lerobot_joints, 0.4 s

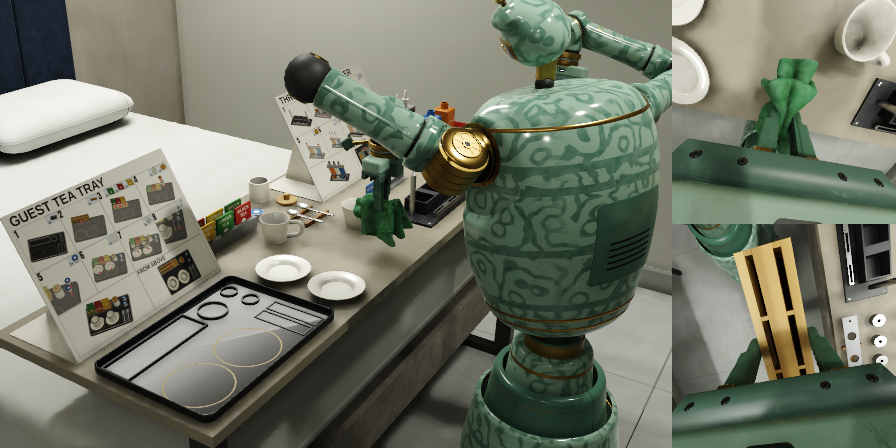R joints 118 85 -85 119 -111 130 -119, 369 -367 247, -9 23 -97, 93 36 0, 59. L joints -43 142 49 131 119 -71 123, 392 172 127, 2 1 -100, 38 -93 0, 14. Torso joints 243. Base. Camera -937 1249 903, 73 -52 -44, -58 -81 0
{"right_j1.pos": 117.9, "right_j2.pos": 85.0, "right_j3.pos": -85.2, "right_j4.pos": 118.6, "right_j5.pos": -111.0, "right_j6.pos": 129.7, "right_j7.pos": -118.8, "right_grip.pos": 54, "left_j1.pos": -42.8, "left_j2.pos": 142.1, "left_j3.pos": 49.4, "left_j4.pos": 131.4, "left_j5.pos": 119.4, "left_j6.pos": -70.8, "left_j7.pos": 123.2, "left_grip.pos": 13, "t1.pos": 242.6, "forward.pos": 0.0, "left.pos": 0.0, "turn_left.pos": 0.0}

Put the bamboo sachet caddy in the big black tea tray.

{"right_j1.pos": 117.9, "right_j2.pos": 85.0, "right_j3.pos": -85.2, "right_j4.pos": 118.6, "right_j5.pos": -111.0, "right_j6.pos": 129.8, "right_j7.pos": -118.8, "right_grip.pos": 45, "left_j1.pos": -44.1, "left_j2.pos": 142.3, "left_j3.pos": 48.7, "left_j4.pos": 131.2, "left_j5.pos": 117.3, "left_j6.pos": -69.7, "left_j7.pos": 123.8, "left_grip.pos": 7, "t1.pos": 242.6, "forward.pos": 0.0, "left.pos": 0.0, "turn_left.pos": 0.0}
